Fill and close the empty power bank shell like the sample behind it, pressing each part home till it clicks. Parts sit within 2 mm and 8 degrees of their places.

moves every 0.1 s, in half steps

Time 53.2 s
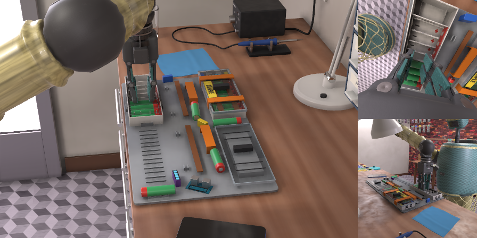C531 R476668562500600500599500513026e468582446

hold
R500522500
R500510500
R500494500
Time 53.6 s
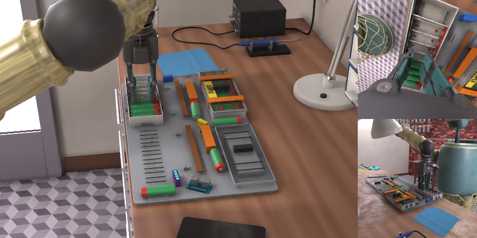C531 R476668562500600500599500513026e468582446

R500478498502502500500
R503468484502516500500e490482478
R505470466502532500540e487476465
R507484444500552500540e481468451
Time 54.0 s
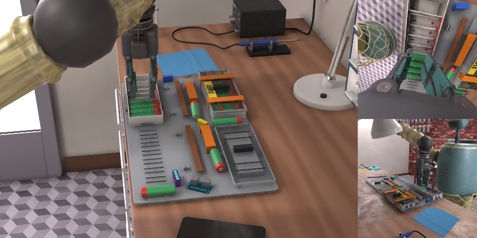C531 R477662557500600501600500497040e466578441

R510494431500570500540e475462442
R510498422500578500521e472460437
R513500419500580500500e468460438
R513500419500580500500e465460442
